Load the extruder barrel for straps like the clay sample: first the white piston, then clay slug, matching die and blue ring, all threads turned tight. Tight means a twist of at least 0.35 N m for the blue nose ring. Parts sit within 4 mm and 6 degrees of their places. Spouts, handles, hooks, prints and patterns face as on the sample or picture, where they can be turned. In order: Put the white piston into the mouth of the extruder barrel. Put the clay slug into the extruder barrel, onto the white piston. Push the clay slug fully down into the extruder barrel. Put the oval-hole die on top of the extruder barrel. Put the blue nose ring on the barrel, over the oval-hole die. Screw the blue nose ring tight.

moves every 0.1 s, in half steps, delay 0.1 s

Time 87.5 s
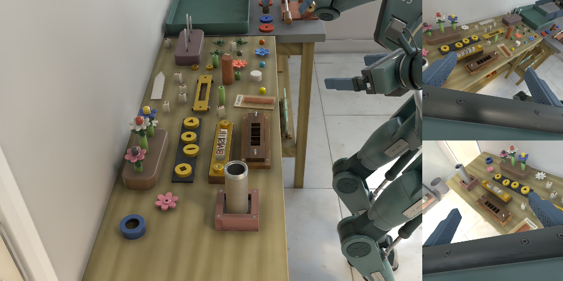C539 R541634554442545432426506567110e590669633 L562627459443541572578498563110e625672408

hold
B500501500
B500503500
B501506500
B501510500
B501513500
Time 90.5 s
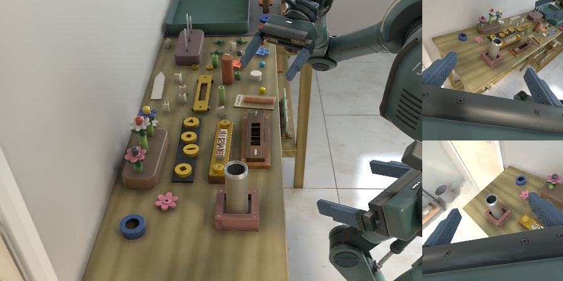C539 R523634472443545432426506567110e570669551 L545627377443541571577498563110e608672326

B503528501
B503525501
B502523500
B502520500
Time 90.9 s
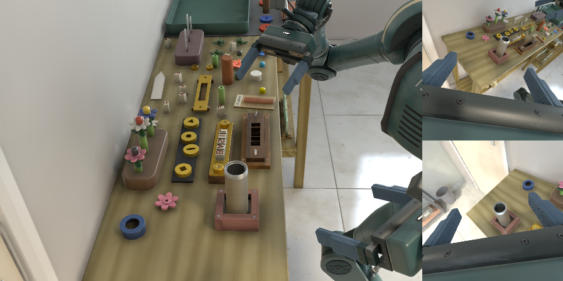C539 R520634459443545432425506566110e567669539 L542628365443541571577498564110e605672314

B502517500
B502514500
B501511500
B501508500
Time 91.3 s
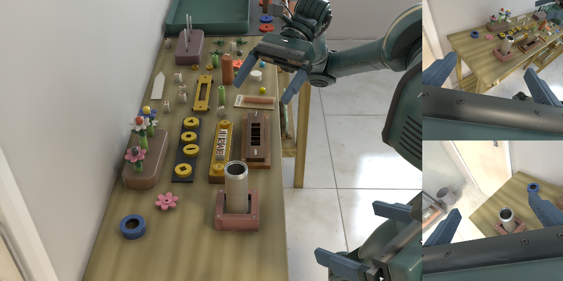C539 R518634452443545432425506566110e566669531 L540628357443541571577498564110e604672307

B500505500
hold
hold
hold
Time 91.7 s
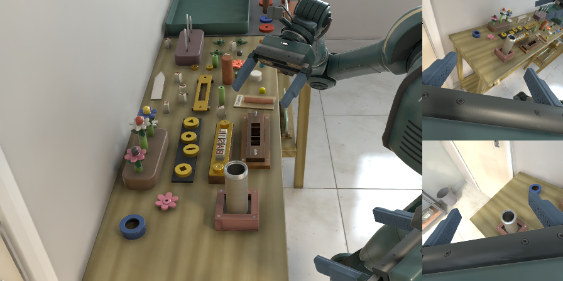C539 R518634449443545432425506566110e565669529 L540628355443541571577498564110e603672304

hold
hold
R500492516500506498460
R501486539500514498460
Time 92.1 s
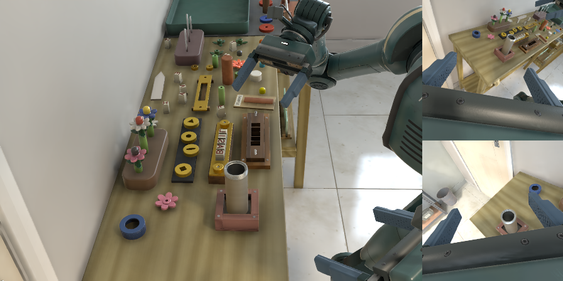C539 R518634450443546432426506567110e565669529 L540628355443541571577498564110e603672304

R503494568501520496460
R502512591501526494460
R503526603502530492464e581512543
R505534606502532492500e589518534
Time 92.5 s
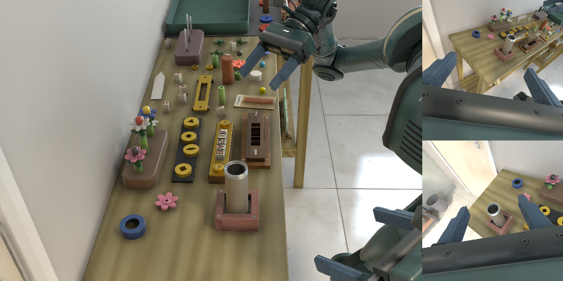C539 R518635466433548443438508578074e573667536 L540627355443541571577498564110e603672304

R503538605502532492500e591520524
R503540607501532494500e589522514
R503542607501534494500e581526504
R503544605502534492500e571528493
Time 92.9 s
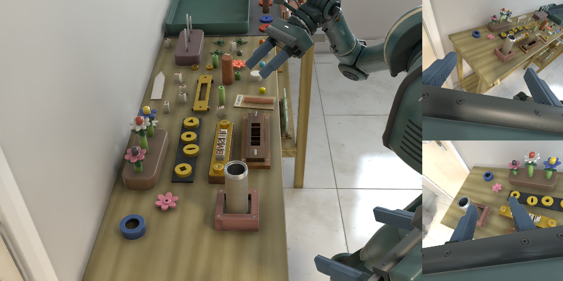C539 R519643489425553461459510591052e593671542 L540628355443541571577498563110e603672304

R505544606502532492500e563528485
R505546606502532492500e556528480
R505550606502534492500
R505550606502534492500
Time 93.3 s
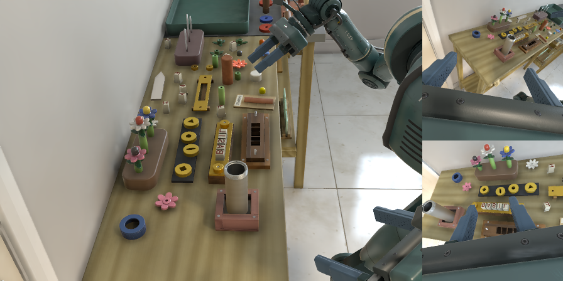C539 R520652512421557480483510598052e607677539 L540627355443541571577498564110e603672304

R505550606502534492500
R505550604502534492500
R507550604502532492500
R507550604504532493500
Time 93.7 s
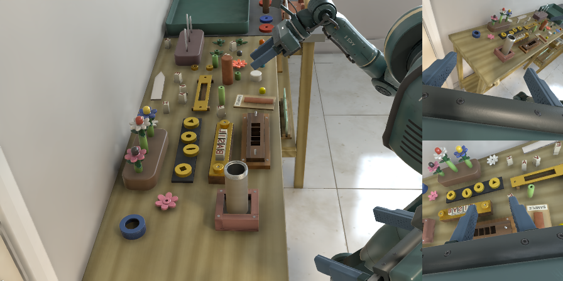C539 R521663534422562501508509599052e616681535 L540628355443541571577498564110e603672304

R508552602504534493500
R508552600502534492500
R510554601502534492500
R510554601502532492500e497508493
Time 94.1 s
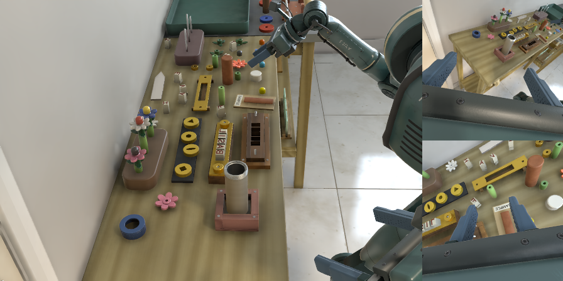C539 R523674557428566521533506594052e619683533 L540627355443541571577498564110e603672304

R511556599502532492500
R509554596502532492500
R509554590501532494500
R508550582503530495500
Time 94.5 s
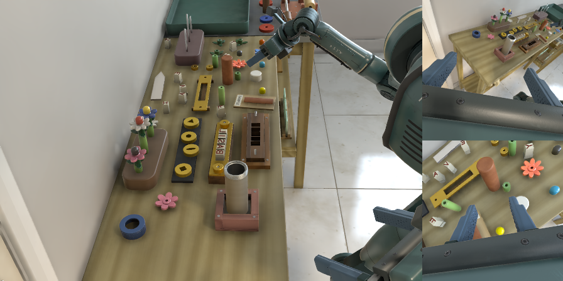C539 R525686578439570537554503584052e618684533 L540627355443541571577498564110e603672304

R507542559503522495500
R504530536501514496500
R501518515500508498500
R499506504
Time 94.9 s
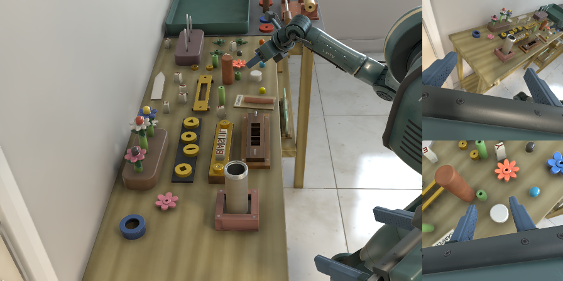C539 R526694590447571546566500575052e616684533 L540627355443541571577498564110e603672304

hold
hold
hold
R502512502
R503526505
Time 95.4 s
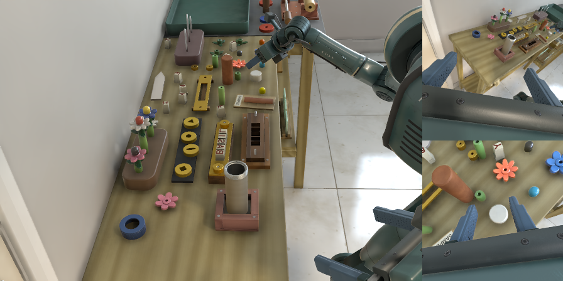C539 R526695590447571547567500575052e615684533 L540627355443541571577498564110e603672304

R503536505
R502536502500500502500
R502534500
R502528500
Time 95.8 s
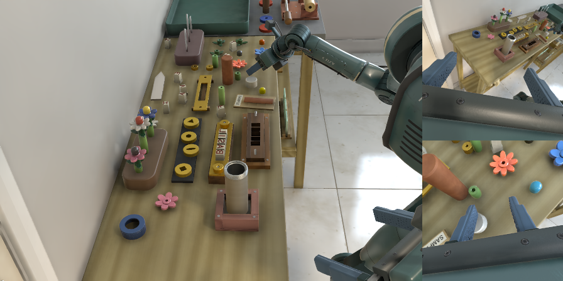C539 R526702591447571547566500575052e617686531 L540627355443541571577498564110e603672304

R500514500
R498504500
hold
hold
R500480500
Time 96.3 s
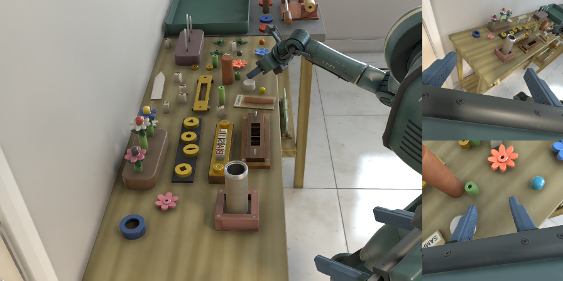C539 R526705591447571547566500575052e617687529 L540627355443541571577498564110e603672304

R498462498
R492458482
R482466463
R474482449500500498500
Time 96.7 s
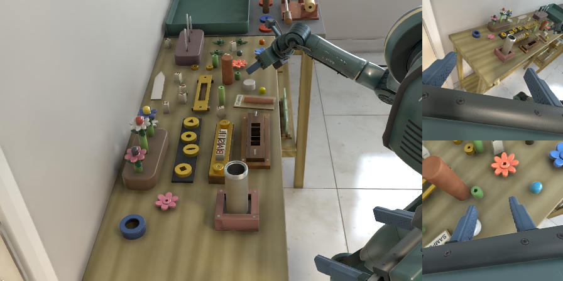C539 R526699589447571547566500575052e616685531 L540627355443541571577498564110e603672304

R471502444e481516483
R478520460
R489534477
R496538491
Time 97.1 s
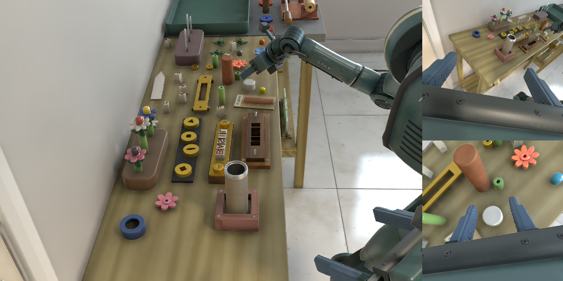C539 R521698579447571547567500575052e613688528 L540628355443541571577498564110e603672304

R498536498
R500520500
R502508500
hold
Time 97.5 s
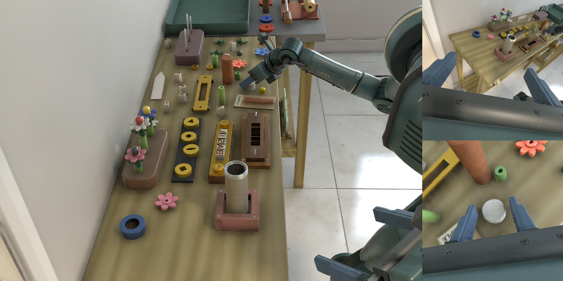C539 R520705578447571547567500575052e614690526 L540627355443541571577498564110e603672304

hold
R500502500500500500481
hold
R500502500
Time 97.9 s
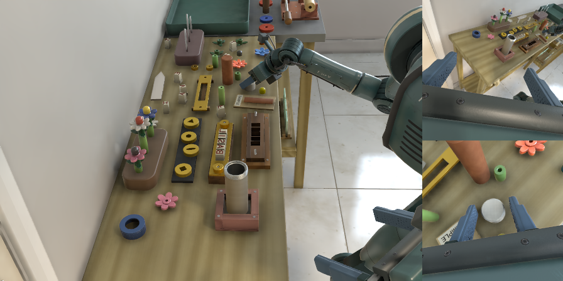C539 R520705578447571547567500575049e614690526 L540627355443541571577498564110e603672304

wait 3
R500502500500500500497
R500502500500500500497
R500502500500500500497
R500502500500500500497
R500498500500498500497
R500480500500498500497
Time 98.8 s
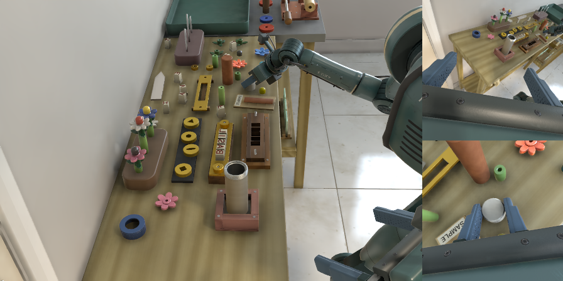C539 R520705578447571547567500575036e614690526 L540628355443541571577498564110e603672304

R499456496500494500497
R497432479500486500497
R493420457500476500497
R490422436500470500497
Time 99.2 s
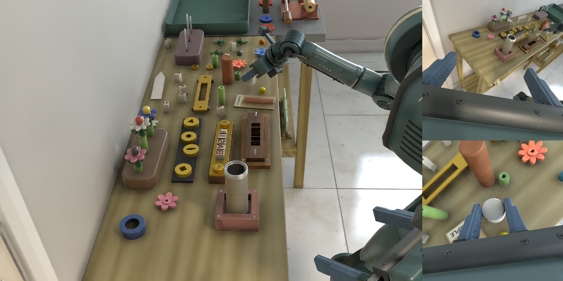C539 R520697576445571544562500578036e614687529 L540627355443541571577498564110e603672304

R489430420500470500497
R488440407500470500497
R487450401500468500497e488494508
R486460396500468500500
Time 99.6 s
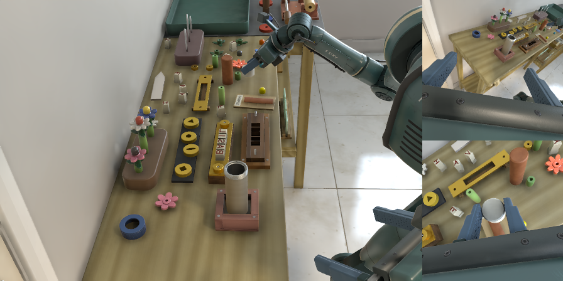C539 R518682559436571531543500590036e614683534 L540627355443541571577498564110e603672304

R487464395500468500500
R487468393500468500500
R487472393498468500500
R488476391498468500500
